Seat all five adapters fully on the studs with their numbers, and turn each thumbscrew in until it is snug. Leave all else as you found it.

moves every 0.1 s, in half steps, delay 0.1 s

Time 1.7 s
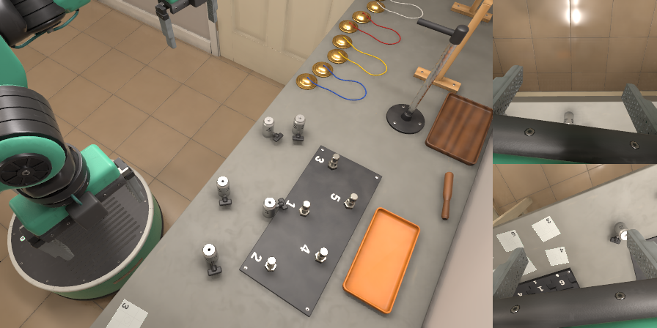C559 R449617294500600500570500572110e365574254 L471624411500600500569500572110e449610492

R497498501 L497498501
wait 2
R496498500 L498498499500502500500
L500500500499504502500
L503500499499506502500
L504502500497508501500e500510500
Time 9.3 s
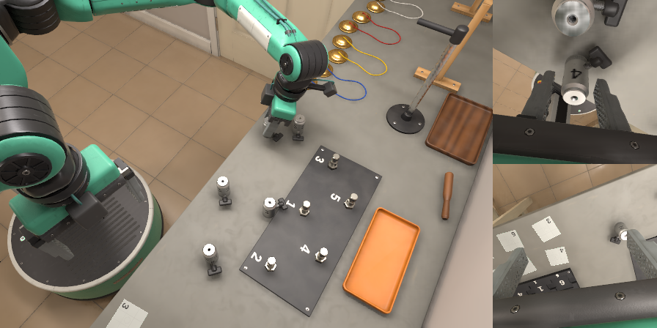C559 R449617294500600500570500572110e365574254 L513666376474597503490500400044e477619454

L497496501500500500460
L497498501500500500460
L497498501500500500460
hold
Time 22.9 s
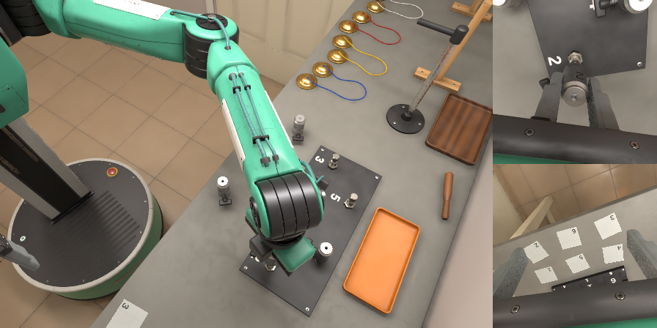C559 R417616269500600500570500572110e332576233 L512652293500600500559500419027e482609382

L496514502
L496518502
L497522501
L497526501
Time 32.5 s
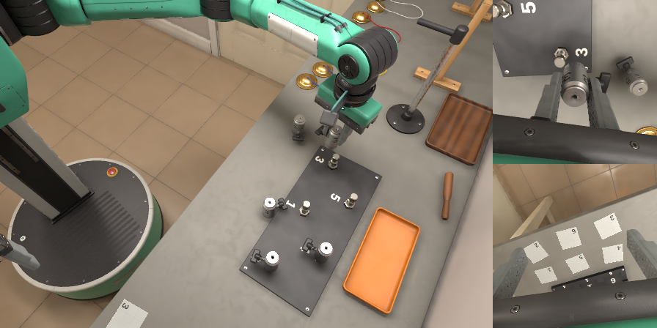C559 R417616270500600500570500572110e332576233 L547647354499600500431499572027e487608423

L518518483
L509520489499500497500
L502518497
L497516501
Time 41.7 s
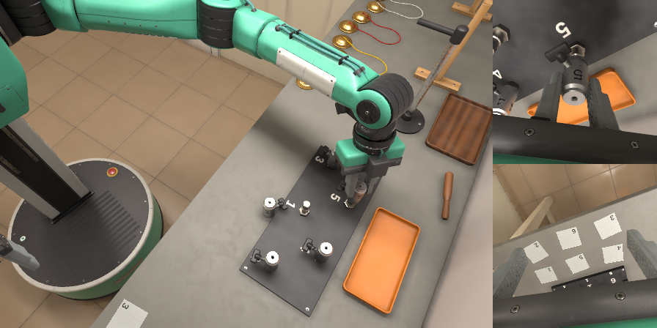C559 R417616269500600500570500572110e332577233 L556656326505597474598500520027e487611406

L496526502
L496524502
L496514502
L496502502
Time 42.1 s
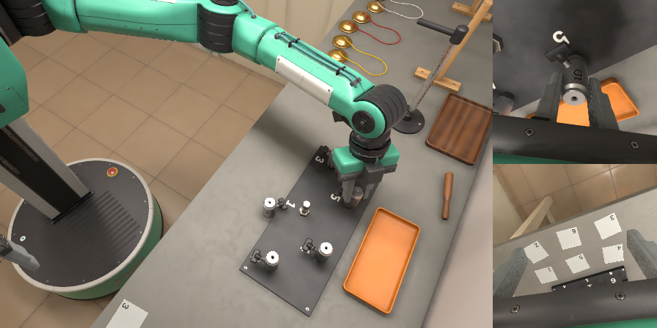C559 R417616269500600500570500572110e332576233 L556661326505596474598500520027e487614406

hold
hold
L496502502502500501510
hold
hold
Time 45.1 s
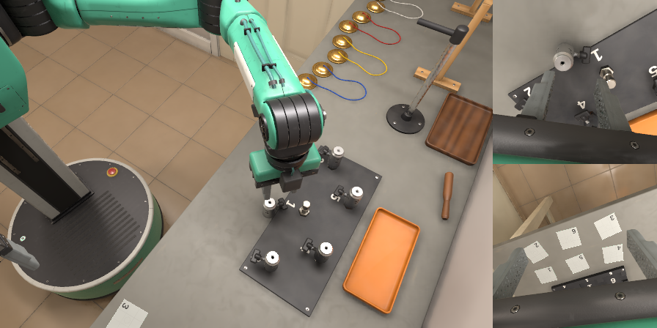C559 R417616269500600500570500572110e332577233 L513650323501600499596500526044e487609413

L487524499
hold
L496498500
hold
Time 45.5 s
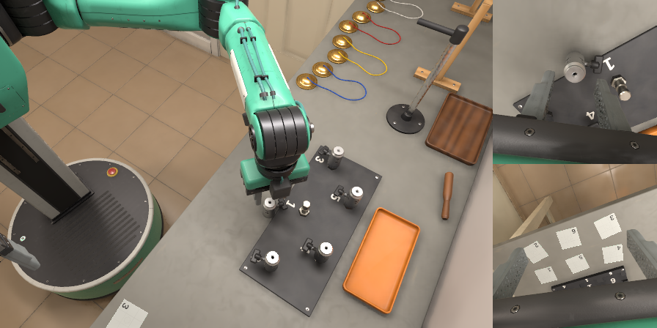C559 R417616269500600500570500572110e332577233 L512654323500600500596500526044e487610413

L497500501
L497514501
L497528501
L497534501
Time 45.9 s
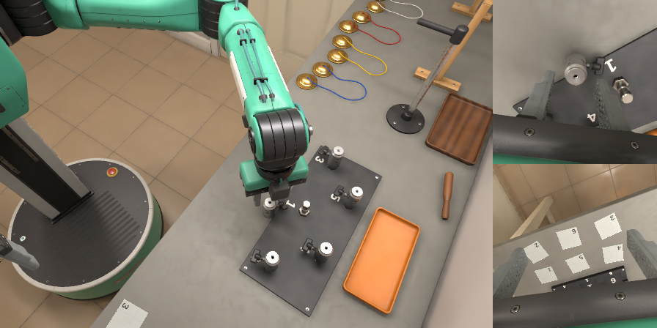C559 R417616269500600500570500572110e332577233 L511657323500600500596500526044e487612413

L497534501
L497532501
L497528501
L497516501
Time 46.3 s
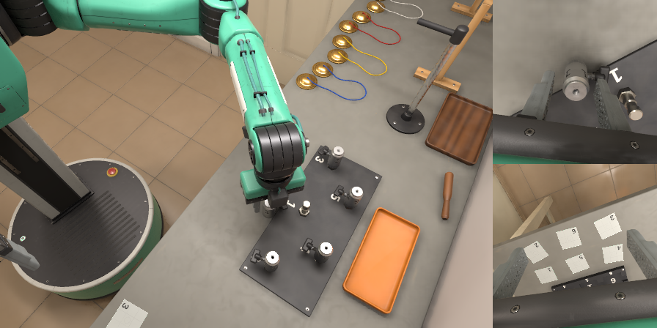C559 R417616269500600500570500572110e332577233 L512665323500600500596500526044e487615413

hold
hold
L497496501500500500460
L497496501500500500460
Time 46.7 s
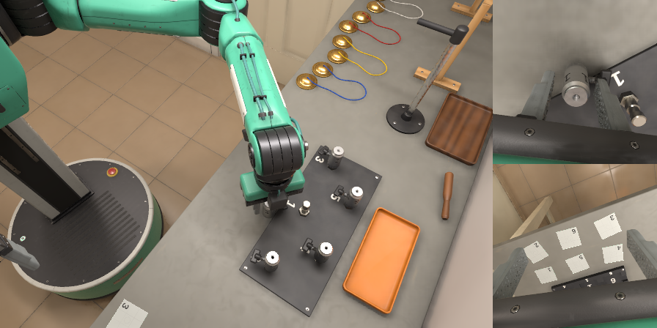C559 R417616269500600500570500572110e332577233 L511666323500600500596500526034e487615413

L497498501500500500466
hold
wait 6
L497476501
L498452499
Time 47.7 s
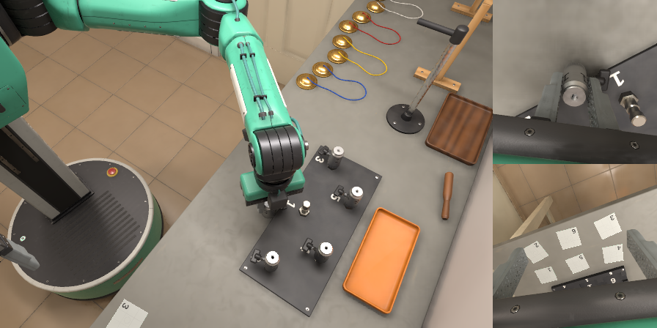C559 R417616269500600500570500572110e332577233 L511664323499600500597501526027e487615413

L503428499e503470488
L506420501500498500500e503462488
L508440503501490498500
L508468503501478498500
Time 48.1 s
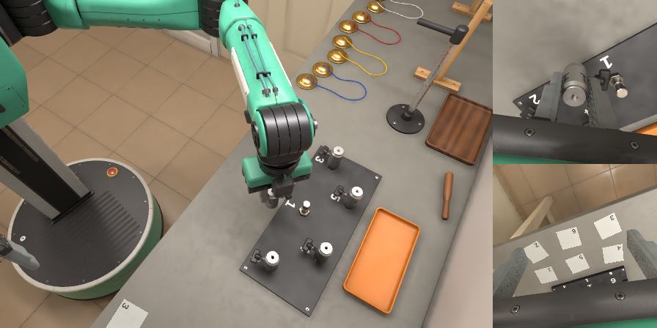C559 R417616269500600500570500572110e332576233 L513650323500600500596500530027e487608412

L508486503500462500500
L509488501500448500500
L506490501500438500500
L506490501500432500500
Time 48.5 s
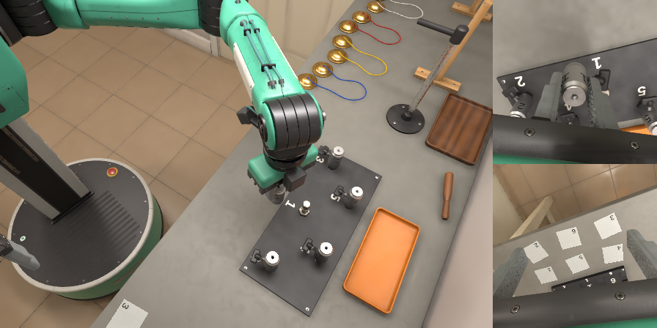C559 R417616269500600500570500572110e332577233 L515647323500600500578501563027e487608412

L510492504501430498500e500496493
L511492502501430498500e500492493
L511492502500430500500
L511494502500430500500
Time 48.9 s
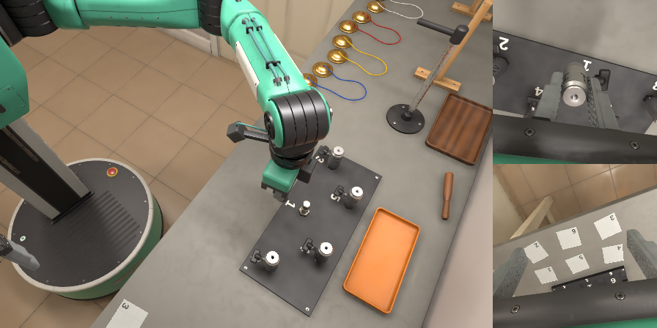C559 R417616269500600500570500572110e332577233 L518646324500600500534500594027e487607411

L512496503500430500500
L512496503500430500500
L512496503500430500500
L512498503501430498500e500496488
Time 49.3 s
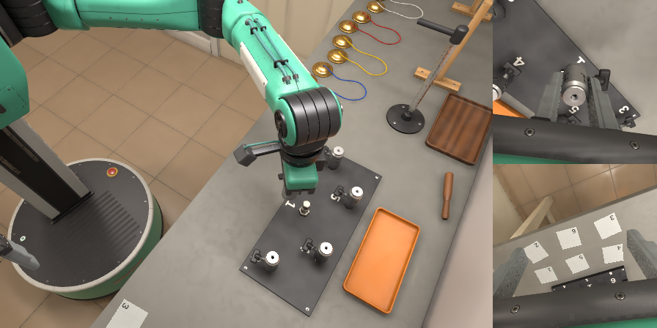C559 R417616269500600500570500572110e332577233 L521646324499600500480500598027e487608410

L512498503501430498500
L512496503500430500500
L512496503500436500500
L511496502501448498500
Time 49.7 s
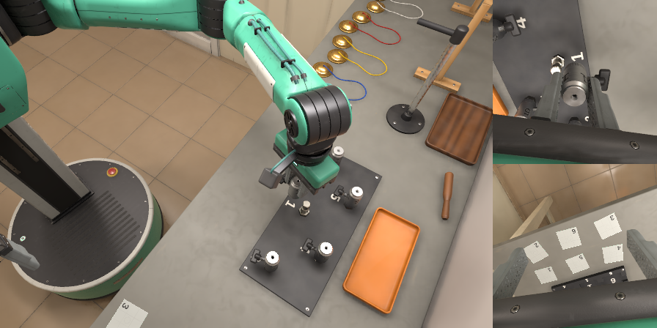C559 R417616269500600500570500572110e332576233 L525646325499600500434500575027e487608409

L502498501501470498500
hold
hold
L497496501500500500500
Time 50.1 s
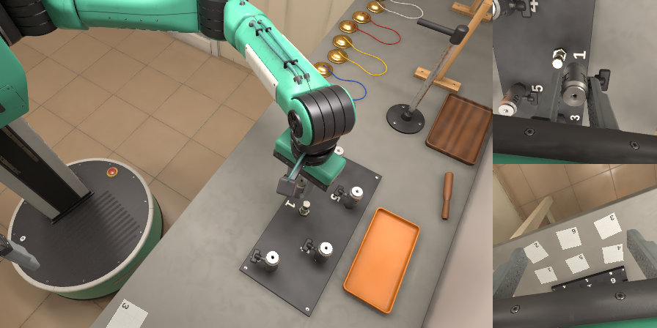C559 R417616269500600500570500572110e332576233 L526646325500600500424500565027e487608409

L500498500
L513504491
L525510483
L522516483
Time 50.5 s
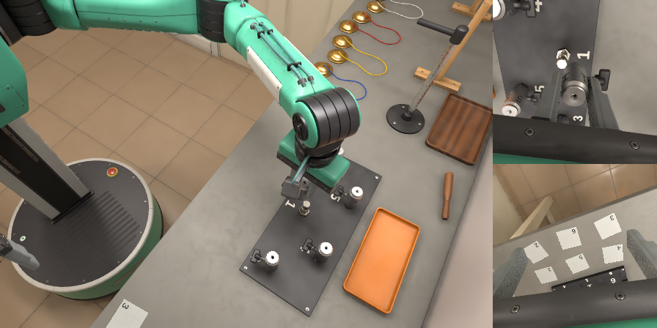C559 R417616269500600500570500572110e332576233 L529648323499600500424499565027e487608405

L511518490
L504518498
L497516501
L496516500
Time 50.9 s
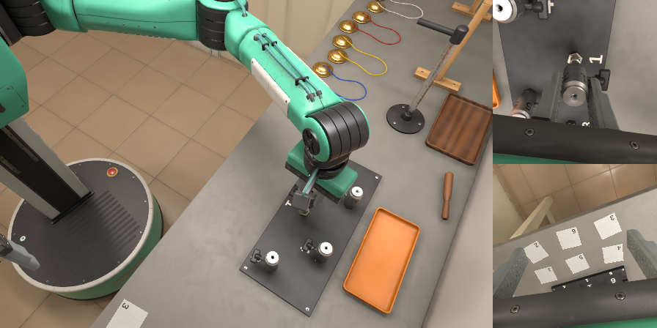C559 R417616270500600500570500572110e332576233 L531652322499600500424499565027e487610404

L498516499
L497522501e499502497
L497528501e498506499
L497526501
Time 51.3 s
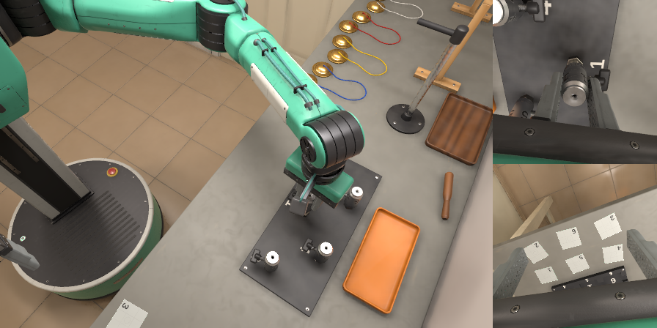C559 R417616269500600500570500572110e332577233 L531658322500600500424500565027e487612404

L497524501
L497516501
hold
hold
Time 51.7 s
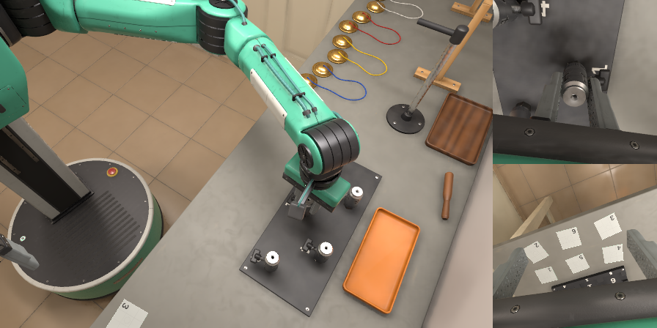C559 R417616269500600500570500572110e332577233 L531661322500600500424500565027e487613404

L497502501500500500517
hold
hold
L497496501
hold
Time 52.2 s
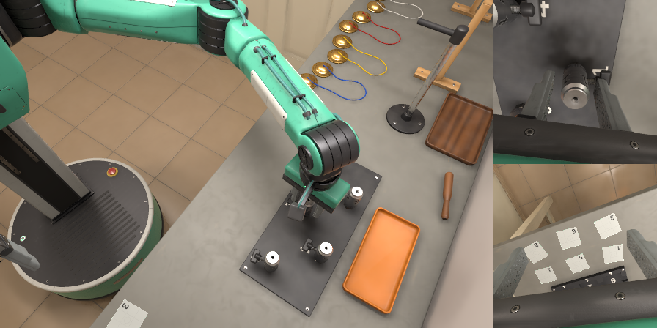C559 R417616269500600500570500572110e332577233 L531662322500600500424500565044e487613404

hold
hold
L490454496499498497500
L480418490496496491500
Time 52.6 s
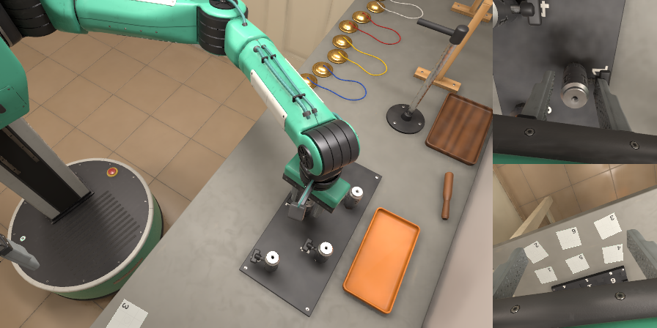C559 R417616269500600500570500572110e332577233 L530658321500600500424500565044e487612405

L455428474489494472500
L430462461482494453480
L420488455473494441500
L422504451470492434500e500512523
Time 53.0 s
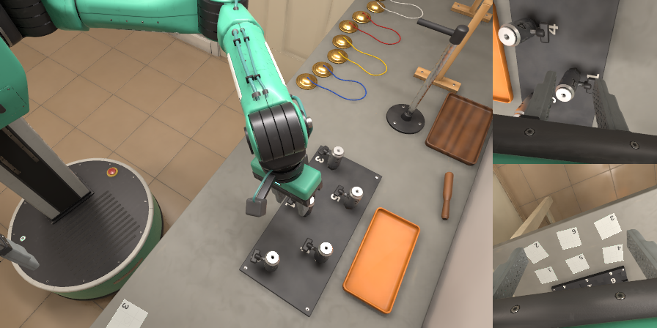C559 R417616269500600500570500572110e332577233 L518648314533594487426534559024e487611413

L427516452469494433500
L431522452470496439500
L442530454473496450500e490566463
L456538458476496459500e483586456
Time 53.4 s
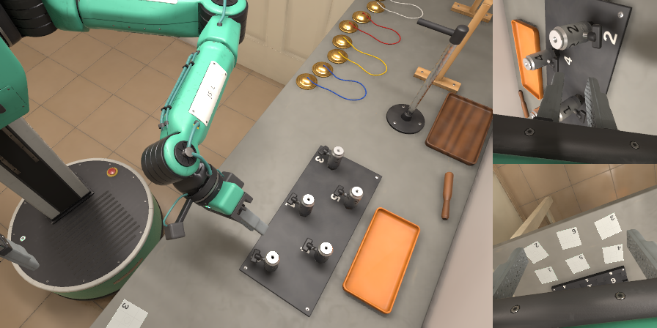C559 R417616269500600500570500572110e332577233 L503653303571564471450575543024e486619410

L477544469484496473500e481582467
L494542480490496486500e482566479
L501526491e488540490
hold
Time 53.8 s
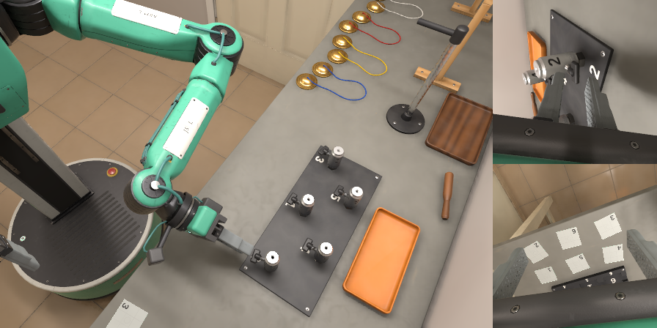C559 R417616269500600500570500572110e332577233 L500662298579552468459584535024e483633405

hold
hold
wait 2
L501498503
L502498501
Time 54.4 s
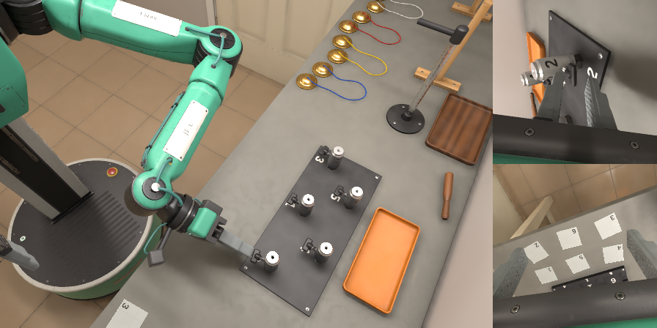C559 R417616269500600500570500572110e332577233 L500662298579552468459584535024e483633405

hold
hold
hold
L505500496
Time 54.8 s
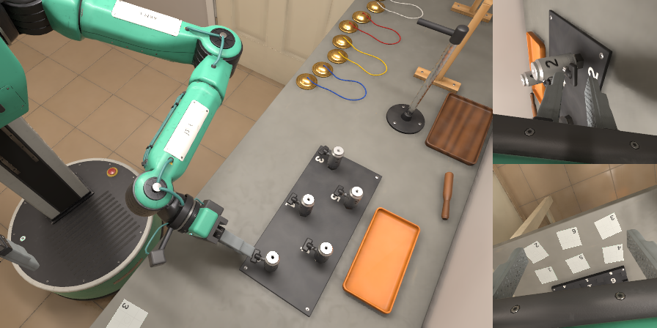C559 R417616269500600500570500572110e332577233 L501662298579552468459584535024e482633405

L514504490500500500493e494518491
L516508489e493524493
L513508494502502497500e492522495
L507502497517512492500e489528498
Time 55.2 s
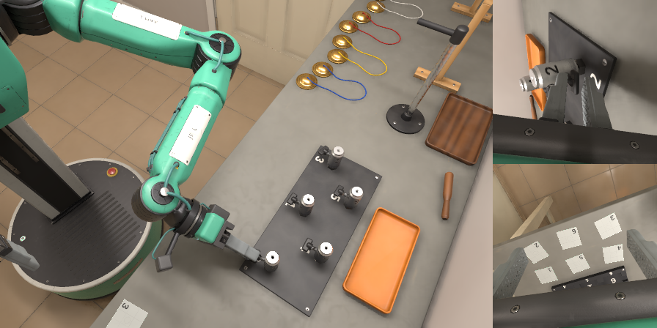C559 R417616269500600500570500572110e332577233 L504664296580552468460584536017e481637404

L501500498538526484500e495514497
L500498500561540474500
L500498500580552467500
L500498500588558465500e517442492
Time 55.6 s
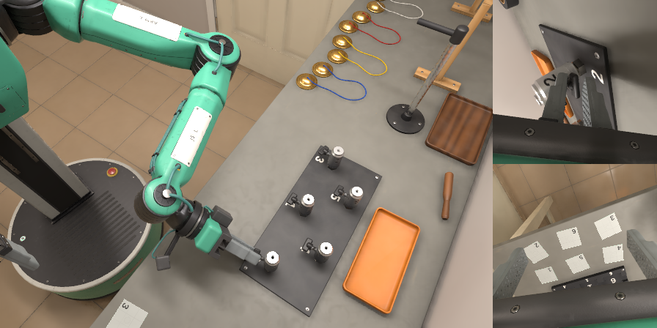C559 R417616269500600500570500572110e332577233 L504664296580551468490563577017e482634404

L500498500588558465500
L500496500588558465500e514440490
L499498502588558465500
L499498502588556465500e510438485
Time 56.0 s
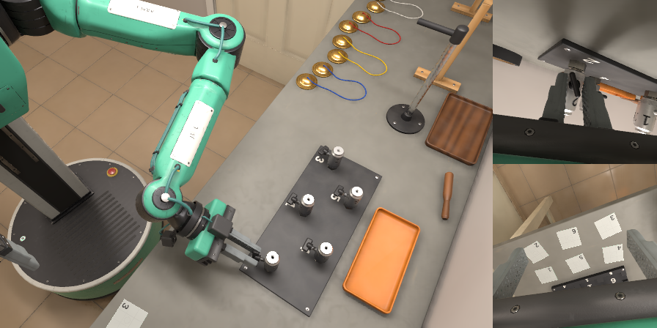C559 R417616269500600500570500572110e332577233 L505664295579551468539497592017e485621402

L499498502588556465500
L497496501588558465500
L497498501588558465500e501440479
L497498501588558465500
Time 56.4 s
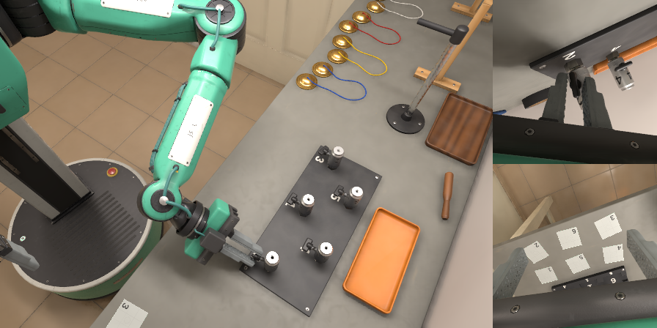C559 R417616269500600500570500572110e332577233 L505664295579551468561433543017e486608399

L499498502588556465497e495440471
L499500502588556465500
L500500500588558465500e490442468
L500502500590558466500
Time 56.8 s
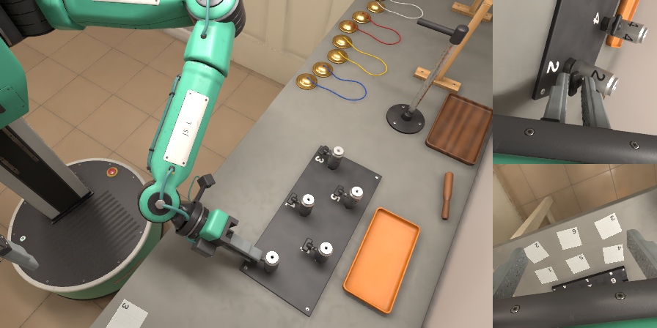C559 R417616269500600500570500572110e332577233 L505664296580551468540415465015e485594393

L499502502588556465500e492474479
L499502502588556465500e499500494
L499502502590558466500e499502494
L499500502588558465503e499498494
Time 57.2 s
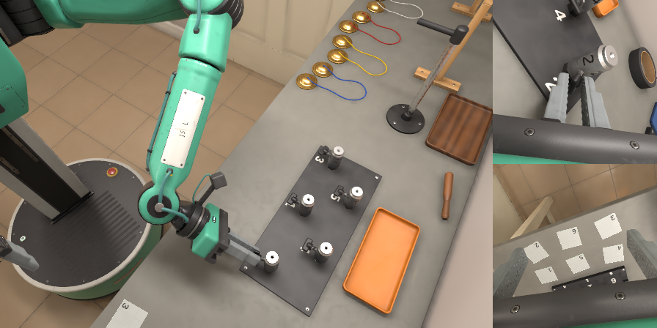C559 R417616269500600500570500572110e332577233 L505664295580552468493456410015e484589391

L497498501588558465500e499504494
L497496501588558465500e502508501
L499496502588558465500e502508501
L499498502586558464500e499502494
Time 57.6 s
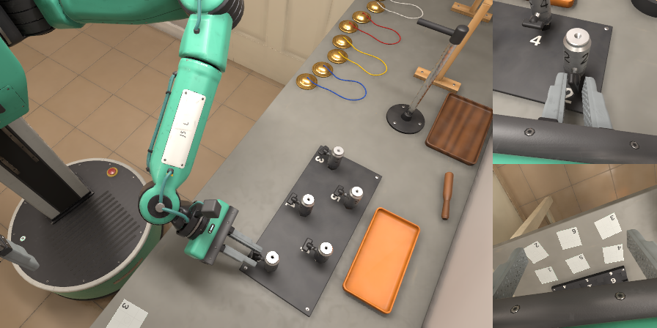C559 R417616269500600500570500572110e332576233 L505664296579552468450527418018e484590391

L497500501588558465497e499500494
L498498499588558465500e501508498
L498498499585556466500e496490491
L499500502572548472500
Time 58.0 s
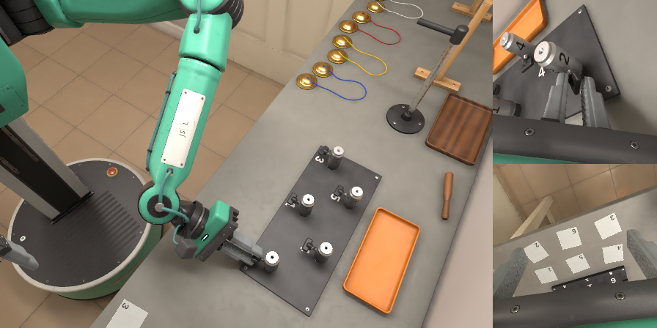C559 R417616269500600500570500572110e332577233 L505664296580551468442579481016e484588390

L499500502556536478500
L500502500531520489500
L500502500511508497500
L499502502
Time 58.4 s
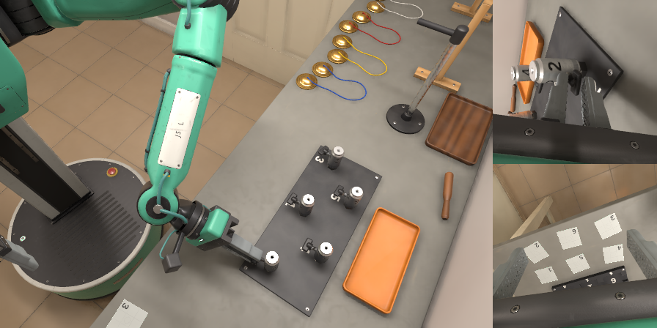C559 R417616269501600500570500572110e332577233 L505664296580551468450586513016e482583388

hold
L499500502495496504508
L492496505476484511500
L485490505452468520500
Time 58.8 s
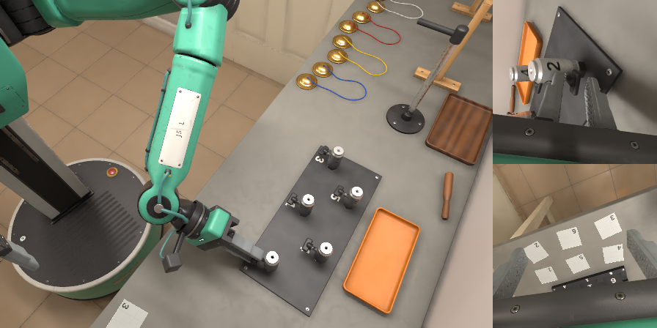C559 R417617269500600500570500572110e332577233 L504664296579552468446584504024e482584389

L484488507431454527500
L485490505416444532500
L492494505410440534500
L496496502410442534500
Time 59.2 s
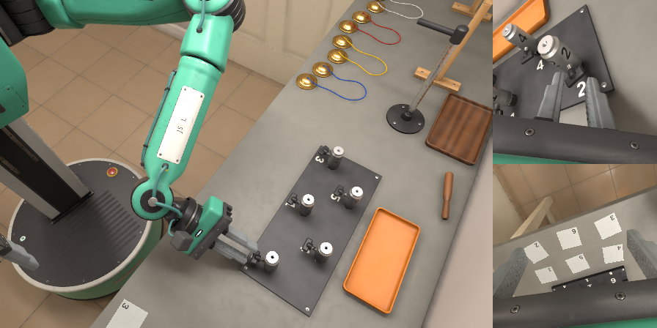C559 R417616269500600500570500572110e332577233 L502662297579552468441552437024e486597395

L497498501409442535500
L499498502409440535500e503560518
L499498502409440535500
L498498499410442534500
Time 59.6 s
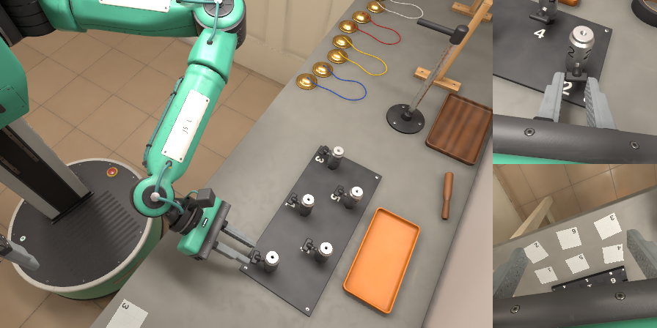C559 R417616269500600500570500572110e332577233 L502662297579552468475480405024e486611401

L498498499412442535500
L499498502409440535500e492560509
L499498502409440535500
L497498501409442535500
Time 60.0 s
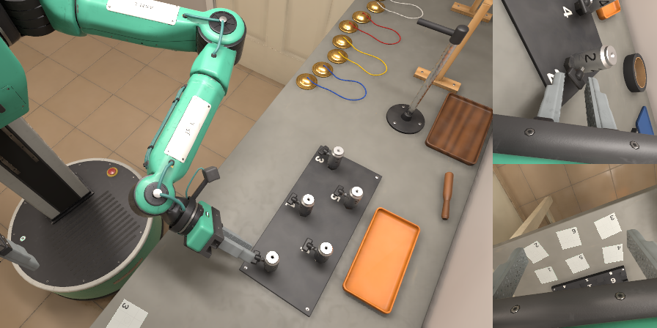C559 R417616269500600500570500572110e332577233 L502662297579552468527424441024e485624403

L497498501409442535500
L498498499412440535500e485558502
L498498499412440535500
L498498499409440535500
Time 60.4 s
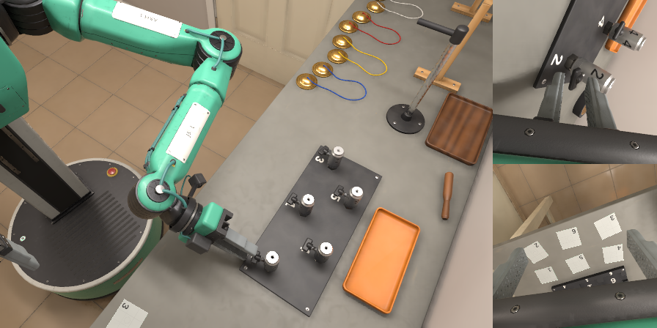C559 R417616269500600500570500572110e332577233 L502662297579552468559422519024e481638405

L497498501409442535500e472564499
L497498501410442534500
L497496501409440535500
L497498501409440535500e463566491
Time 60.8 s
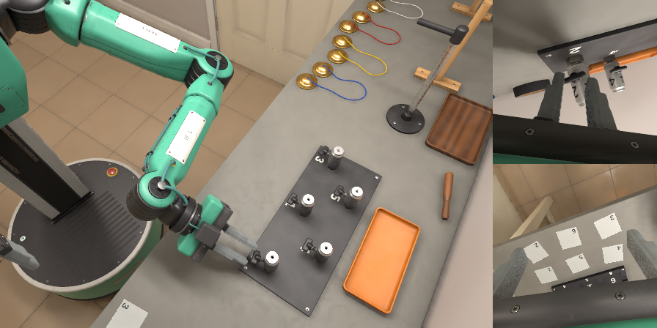C559 R417616269500600500570500572110e332577233 L502662297579552468549477584024e474653404

L497498501410442534500
L497498501410442534500
L497498501409442535500e446566478
L498496499409442535500
